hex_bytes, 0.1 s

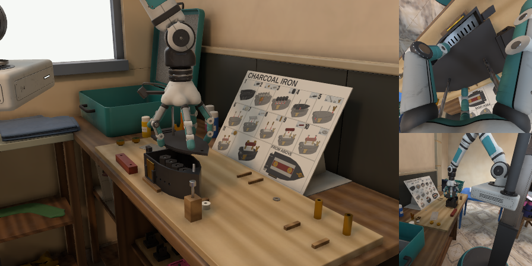R -47 287 918, 0 100 0, 86 0 51, 109, tips 0 -59 147, 113 -39 128, 41 53 148, -38 49 147, -115 -39 127. Base. Camera 428, 0 29 96, 100 1 0

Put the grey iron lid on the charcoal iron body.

7F5797833800800800671800800800800800800800800800800800800800800800800800800
